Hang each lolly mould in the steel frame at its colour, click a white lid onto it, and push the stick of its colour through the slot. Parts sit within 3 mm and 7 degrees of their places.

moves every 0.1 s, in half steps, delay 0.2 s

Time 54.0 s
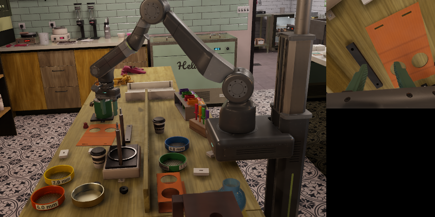C520 R424632601500600500406500534052e488514569

R421498425500474500500
R419498423500474500500
R419498423500474502500
R421500425500474502500
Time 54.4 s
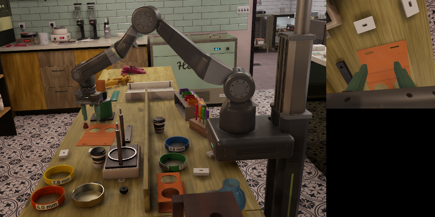C520 R406632585501600500401501515052e480523559

R423502427500476500500
R426518432500476500500
R435540439500478502500
R455564456500482502500
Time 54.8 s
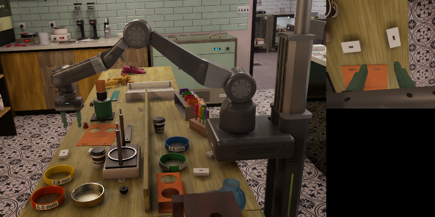C520 R387635567501600500400501494052e472536551

R473574474500488502500
R489560489500494502500
R498538498
R502516500
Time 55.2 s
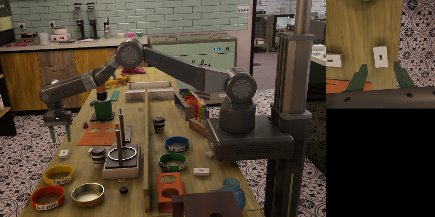C520 R382648562500600500401500486052e466551547

hold
hold
hold
hold
R504498503
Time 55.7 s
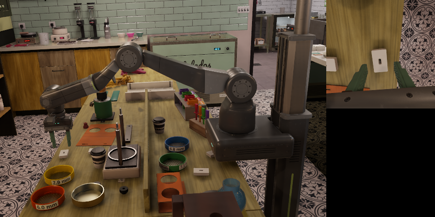C520 R382650562500600500401500486052e465552547

hold
hold
R502498500500498500500
hold
hold
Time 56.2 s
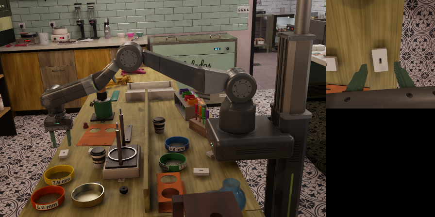C520 R382650562500600500401500486052e465552547

R502508500
R504518501
R504532501
R502540498
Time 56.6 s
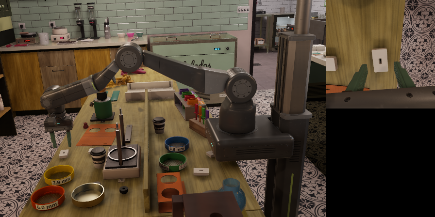C520 R382652562500600500401500486052e465553547

R502536498
R502524500
hold
R502502500
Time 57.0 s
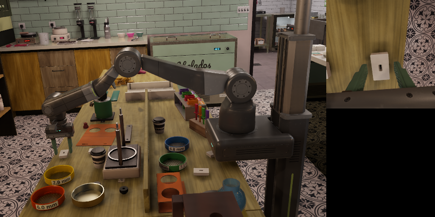C520 R382660562500600500401500486052e463558547

R502498498500500500473
hold
hold
R502498500
hold
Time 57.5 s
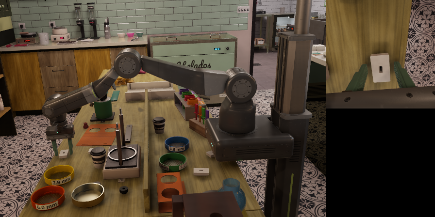C520 R382660562500600500401500486033e463558547

hold
R502496500
R502486500
R502468500
R504442501500504500500
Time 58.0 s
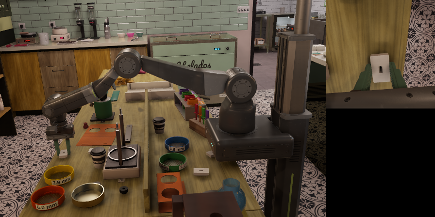C520 R382659562500600500401500486033e464558547

R508420503500506500500
R517404510500512500500
R528400518500520500500
R547414528500524500500
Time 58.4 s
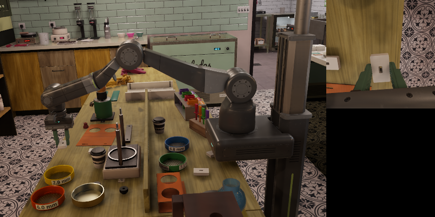C520 R384644563500600500400500491033e467546548

R565438539500524498500
R580466551500526498500
R587486558500526500500
R591496561500526500500
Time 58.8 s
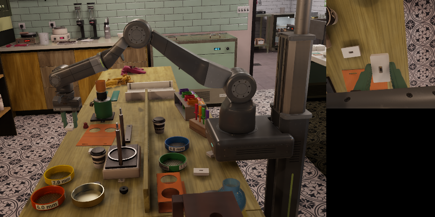C520 R397630572500600500400500510033e477527552

R591496559500526500500
R593494559500526498500
R593494559500526498500
R591496559500526500500
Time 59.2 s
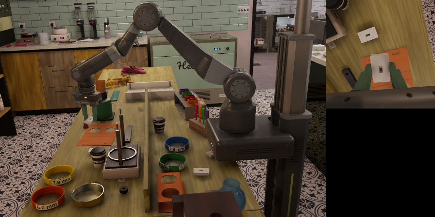C520 R416629585500600500404500529033e487515560

R591496559500526500500
R591496561500526498500
R591494561500526498500
R591494559500526500500
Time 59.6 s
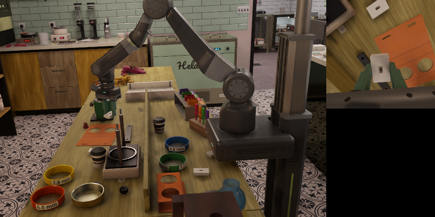C520 R439629600500600499413500550033e496506567

R593496557502526500500
R593496559502524500500
R591496559500524498500
R591496559500526498500
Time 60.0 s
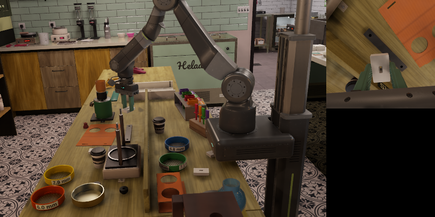C520 R456628612499600500423499564033e506500574

R591494559500526500500
R591494559500526500500
R591496557500526498500
R591496557502526498500
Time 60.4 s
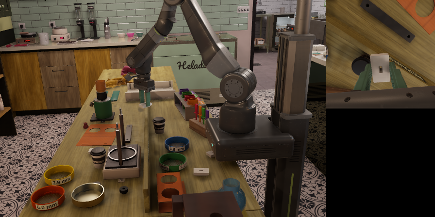C520 R476627625499600499437500578033e515496582

R591494559502526500500
R593494559500526500500
R591496559500526498500
R591496557500526498500
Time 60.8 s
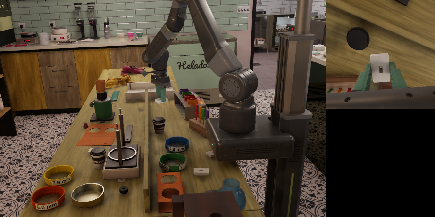C520 R498626640499600499456500590033e525494589

R591496557502526500500
R591496557502526500500
R589496556500524498500
R584498554500518498500
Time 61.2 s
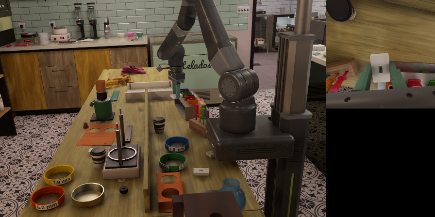C520 R518626653499600500475500597033e534494597

R574498548500512498500
R554500533500508500500
R532502520
R513500508
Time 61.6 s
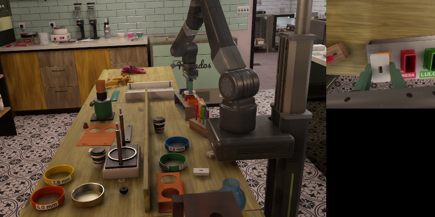C520 R531626662499600499483501599033e542495604

R504498501
hold
hold
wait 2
R499500496
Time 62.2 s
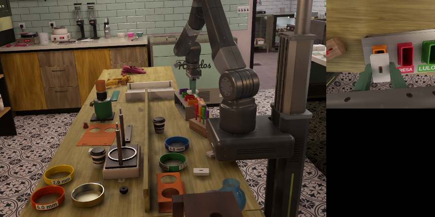C520 R533626663500600499483500599033e542496605

hold
R499500496
hold
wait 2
R500508500
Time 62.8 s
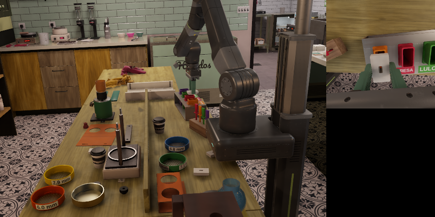C520 R533626663500600499483501599033e542496605

R500518500
R500526498502500498500
R500530498
R500528498
R500524498
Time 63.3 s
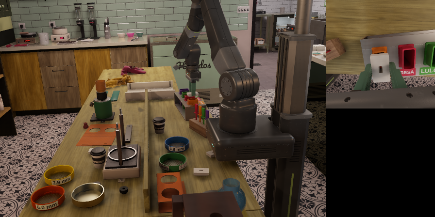C520 R533631663500600500483500599033e540498608

R500520498
R500518498
R500520498
R500526498
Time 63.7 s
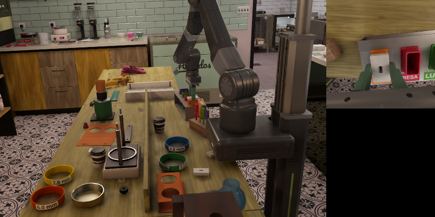C520 R533635663500600500483500599033e539500610

hold
R500526498500500500500
R500516498
R500506498
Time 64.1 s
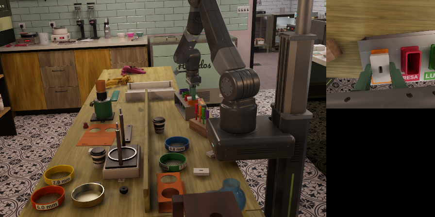C520 R533635663500600500483500599033e539501611

R500496498
R500488498
R501486496
hold
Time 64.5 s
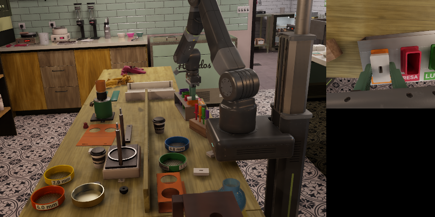C520 R533634663500600500483500599033e540500610

hold
hold
R500506500
R500510498500500500516
R500508498
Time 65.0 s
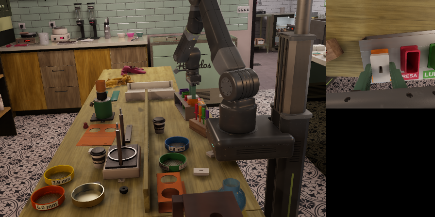C520 R533634663500600500483500599033e540500609

hold
hold
R500496498
R500486498
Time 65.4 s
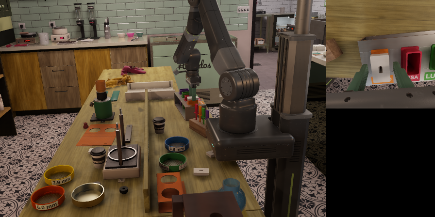C520 R533635663500600500483500599049e539500610

R499476496500500500503
R487478488
R471484476
R447490457
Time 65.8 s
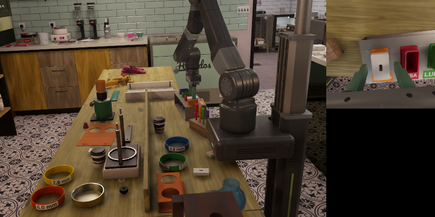C520 R532632662500600500483500599052e540498607

R429494440500502500500
R418498431
R415500428500504500500
R415500428
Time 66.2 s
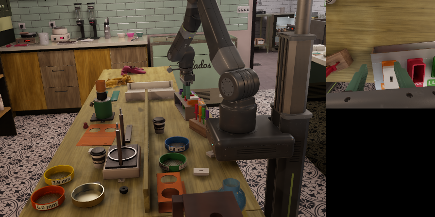C520 R520630652500600500484500599052e533496599

R415500428500504502500
R415500426500504502500
R415502426
R415502428500504502500
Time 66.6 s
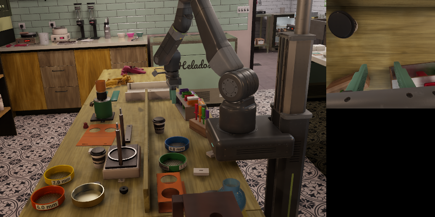C520 R498630635500600501487500599052e524495589

R417500428
R417500428498504500500
R415500428
R415500428500502502500
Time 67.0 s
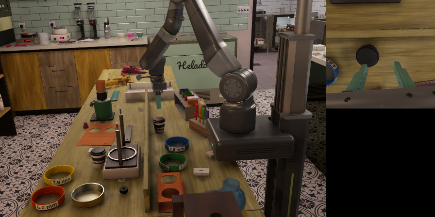C520 R482631621500600501489499599052e515496580

R415500428500504502500
R417500428
R417500428500504502500
R417500428500504502500
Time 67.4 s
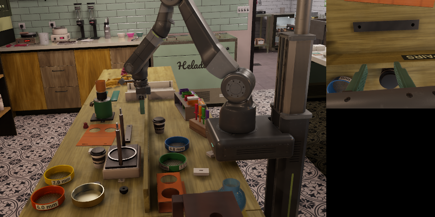C520 R463631605501600500492500600052e506499570

R417500428
R415500428500502500500
R417500428500504500500
R417500428500504502500
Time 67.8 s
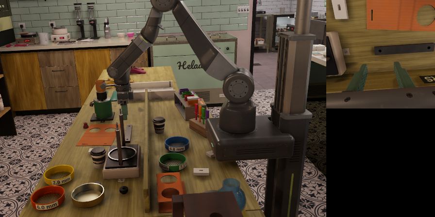C520 R444632590500600501494499600052e498504561

R418502431498504502500
R422518435
R431540442500502502500
R453564457500504502500
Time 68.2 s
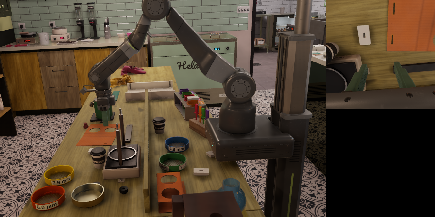C520 R426632574500600500497500600052e489512553

R473574474
R489562490
R498540498
R502516500
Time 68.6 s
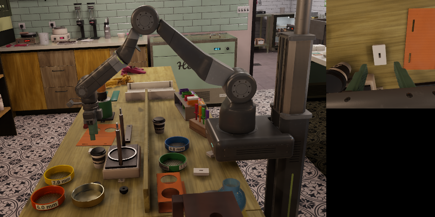C520 R416647566500600500499500600052e479523549

R502504500500500500500
hold
hold
hold
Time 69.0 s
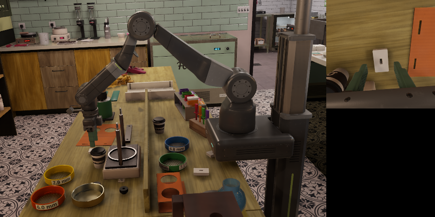C520 R416650566500600500499500600052e478525549

hold
hold
R504496503
hold
R502498500
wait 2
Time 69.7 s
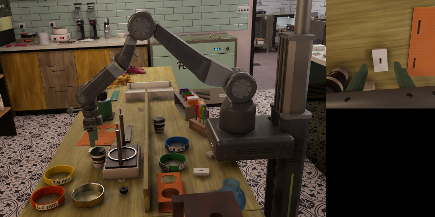C520 R416650566500600500499500600052e478524550

R502508500
R502520500
R502534500
R502540498
R502536498
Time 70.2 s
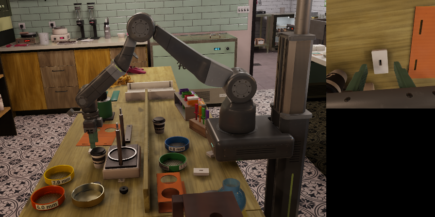C520 R416654566500600500499500600052e477527550

R502524500
R502512500
hold
hold
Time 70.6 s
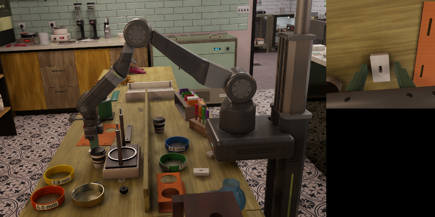C520 R416660566500600500499500600052e474531549

R502498500500500500473
hold
hold
hold
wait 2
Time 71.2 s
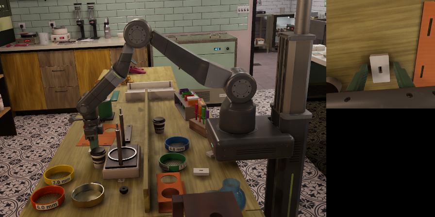C520 R416660566500600500499500600033e474531550

R502496498
R502488498
R502476500
R502456500
R502436500
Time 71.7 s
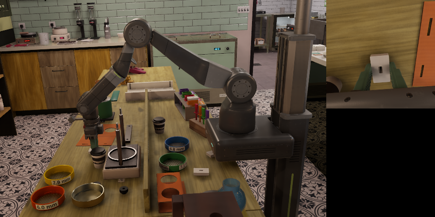C520 R416659566500600500499500600033e475530549

R500418500
R502408500
R502404500
R502406498
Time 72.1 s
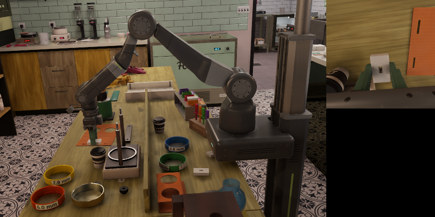C520 R416642566500600500499500600033e482519549

R502414498
R502428500
R502450500
R502468500
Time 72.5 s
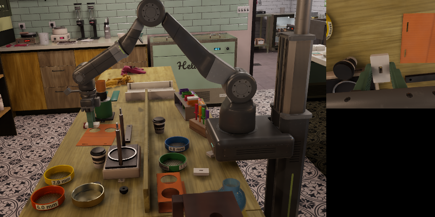C520 R416623566500600500499500600033e490510549

hold
hold
hold
hold
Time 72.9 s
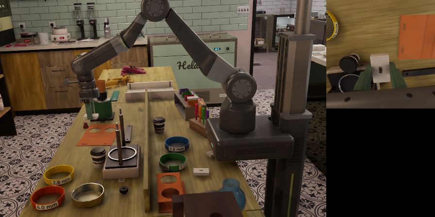C520 R416619566500600500499500600033e491509549

B499500500
B493497500
R502496500 B481492500
B467487501
B456483501
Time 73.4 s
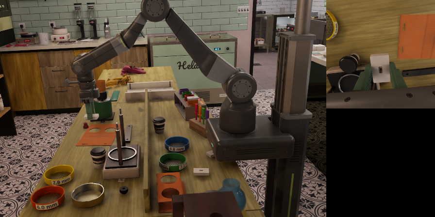C520 R419620567501600500499500600033e495509551

B449481501
B445479500
B445478500
B448480501
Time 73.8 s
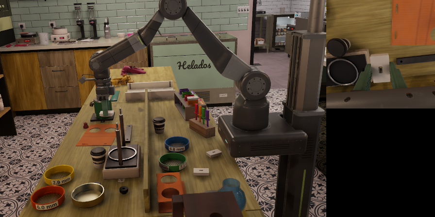C520 R438619575500600500499500600033e516508560

B455483501
B465486500
B477491500
B490496500
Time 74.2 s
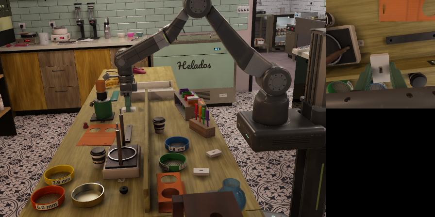C520 R459619585500600500499500600033e535509569

hold
hold
hold
hold
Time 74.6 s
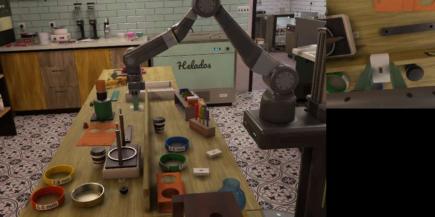C520 R462619586500600500499500600033e538509570

hold
hold
hold
R511500511
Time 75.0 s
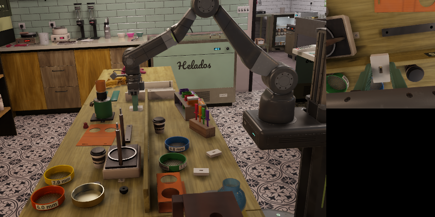C520 R463619586500600500499500600033e538509570

R521500525
R538500547500498500500
R552502567500496500500
R562504583500496500500
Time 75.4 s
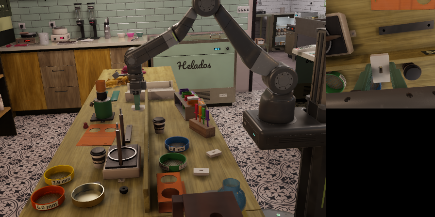C520 R468620594500600500498500600033e540507573

R565506587500496500500
R567506590500496500500
R567504590502494500500
R569504590
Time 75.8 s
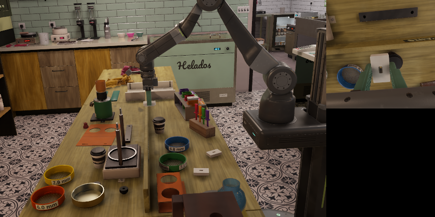C520 R482621613500600500494500600033e546503582

R567504590500496500500
R567506590500494498500
R567506590
R567504590502496500500
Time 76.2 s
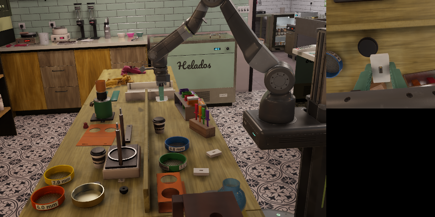C520 R495622631500600500491500600033e551501593

R569504590500494500500
R569504588500494500500
R567504588502496500500
R567504588502496500500
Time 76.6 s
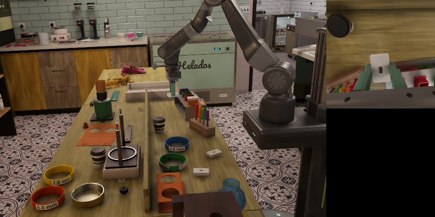C520 R511624654500600499487501599033e557500604

R567504588500496500500
R562506583500496500500
R555506574502496498500
R542504552
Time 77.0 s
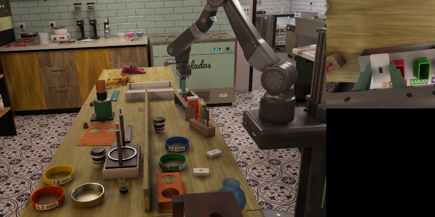C520 R523625671499600499484501599033e562502616

R526504530
R513502512
hold
hold
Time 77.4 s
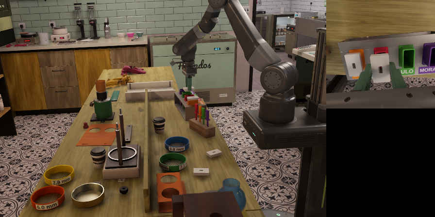C520 R529626679500600500483500599033e564504621

hold
hold
hold
R501498496
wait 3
R504508499
